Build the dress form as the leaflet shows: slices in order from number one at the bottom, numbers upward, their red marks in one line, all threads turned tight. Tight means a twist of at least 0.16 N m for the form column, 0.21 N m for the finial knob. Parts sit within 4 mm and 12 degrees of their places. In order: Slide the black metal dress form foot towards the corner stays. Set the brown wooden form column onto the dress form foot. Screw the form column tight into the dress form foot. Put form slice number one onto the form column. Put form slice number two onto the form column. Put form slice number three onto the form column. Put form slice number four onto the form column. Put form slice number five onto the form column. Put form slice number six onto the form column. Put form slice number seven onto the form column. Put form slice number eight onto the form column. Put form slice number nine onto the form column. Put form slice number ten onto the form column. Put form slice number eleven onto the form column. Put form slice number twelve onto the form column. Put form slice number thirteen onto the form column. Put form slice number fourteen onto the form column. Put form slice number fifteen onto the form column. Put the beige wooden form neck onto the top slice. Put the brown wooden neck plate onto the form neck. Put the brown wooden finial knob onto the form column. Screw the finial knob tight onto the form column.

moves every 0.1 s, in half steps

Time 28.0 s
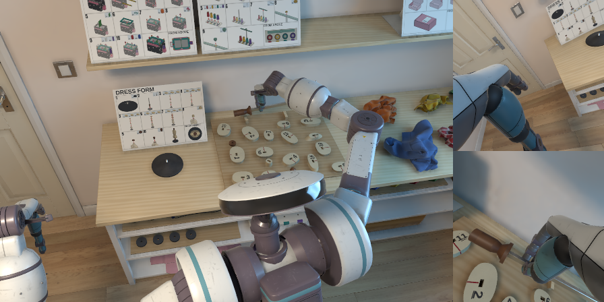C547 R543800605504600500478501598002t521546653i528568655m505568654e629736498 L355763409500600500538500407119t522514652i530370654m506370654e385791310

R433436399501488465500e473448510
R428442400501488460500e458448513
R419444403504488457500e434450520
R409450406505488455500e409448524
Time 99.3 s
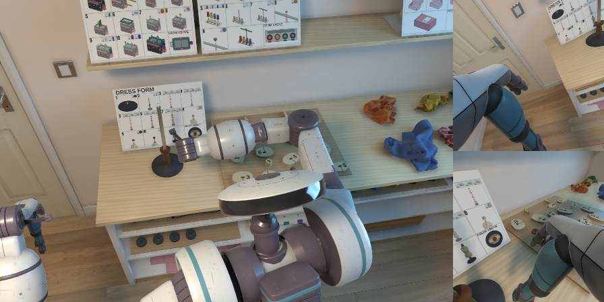C547 R473805536472588538580500560066t521499653i522616655m509554593e577744508 L355763409500600500538500407119t522514652i530370654m506370654e385791310

R618526538485534489500e563514500
R618526538487532489500e564510498
R618528538486530491500e565512496
R618528538487528494500e570510494
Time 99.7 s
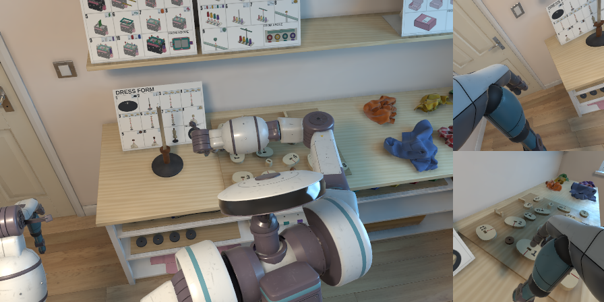C547 R495810542484593534590500543066t521499653i522616655m509554593e592747507 L355763409500600500538500407119t522514652i530370654m506370654e385791310

R611532535489524494500e568512491
R580546525493516496500e547518493
R546558513497508497500e525526494
R517544506e508520496
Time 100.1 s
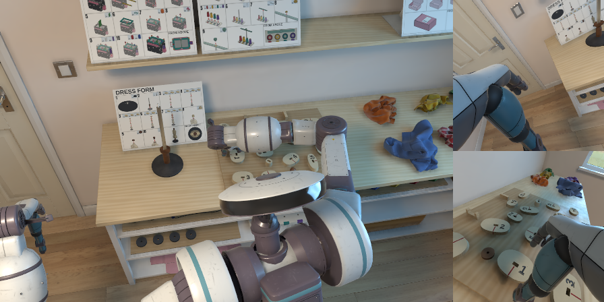C547 R516820549491595530596499529066t521499653i522616655m509554593e603751505 L356763409500600500538500407119t522514652i530370654m506370654e385791310

hold
hold
hold
hold
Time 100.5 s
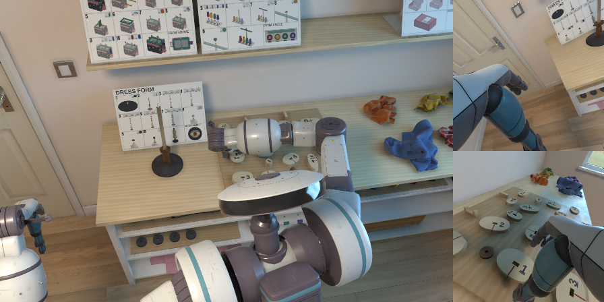C547 R516822549492595530596499529066t521499653i522616655m509554593e603752505 L355763409500600500538500407119t522514652i530370654m506370654e385791310

hold
R501518517t500503500i500497500
R502534532500498500500t500505500i500496500
R504542533i500496500
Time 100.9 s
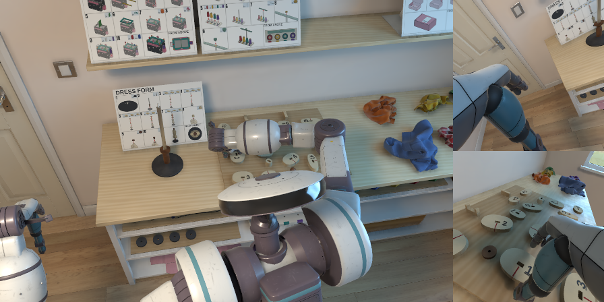C547 R516826553492595530595499530061t521503653i522613655m509554593e602753505 L355763409500600500538500407119t522514652i530370654m506370654e385791310

R504536527500498500500t500505500i500496500
R502526513t500505500i500496500
R501514504i500496500
R499506502t500504500i500496500
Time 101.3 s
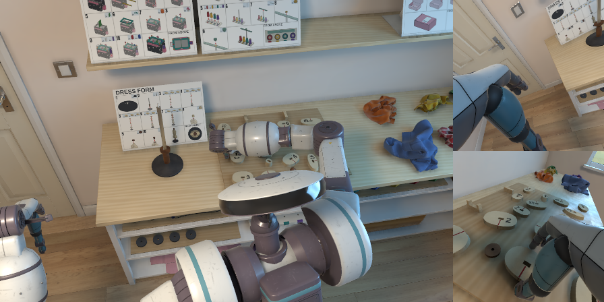C547 R516831556492595529595499530054t521507653i522609655m509554593e601756505 L355763409500600500538500407119t522514652i530370654m506370654e385791310

Rt500504500i500496500
Rt500504500i500496500
R502500501t500504500i500496500
Rt500504500i500496500e499492502
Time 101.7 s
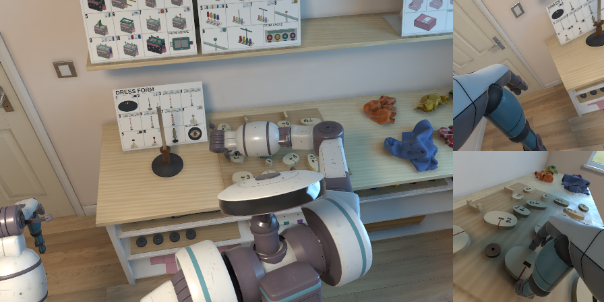C547 R516831556492595529595499530048t522511653i522604655m509554593e601756505 L355763409500600500538500407119t522514652i530370654m506370654e385791310

Rt500499500i500496500
Rt500503500i500498500
Rt500509500i500493500m500500497
Rt500515499i501488499m500499496
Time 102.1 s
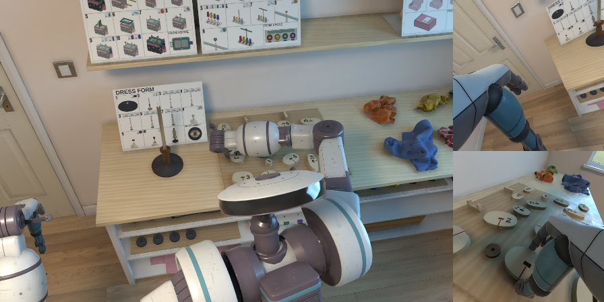C547 R516831556492595530595499530046t521512653i521602655m509554591e601755505 L355763409500600500538500407119t522514652i530370654m506370654e384791310

Ri501487499
Rt501516499i502485499m500500496
Rm500500496
Rm500500496
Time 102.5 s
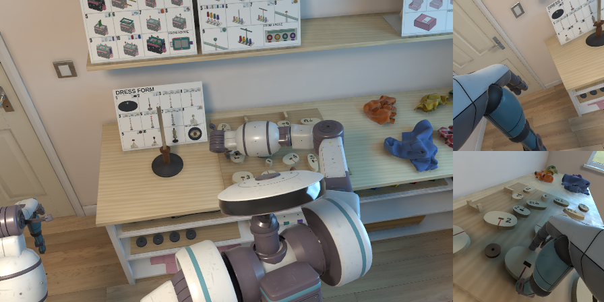C547 R516831556492595530595499530044t521513653i522601655m509553586e601755505 L355763409500600500538500407119t522514652i530370654m506370654e384791310

Rm500500496
R502500501
Rm500500496
hold
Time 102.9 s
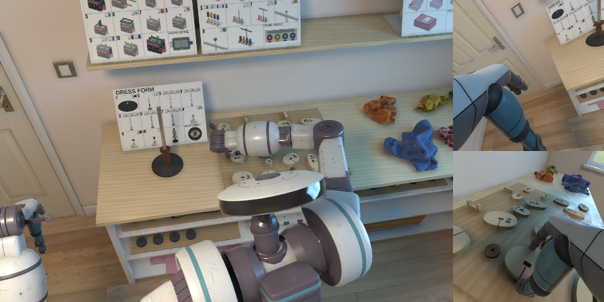C547 R517831556492595530595499530044t521513653i522601655m509554582e601755505 L355763409500600500538500407119t522514652i530370654m506370654e384791310

Rm500501497
R500500500500490500500
R499498502500472500500
R501498503500458500500m500502499
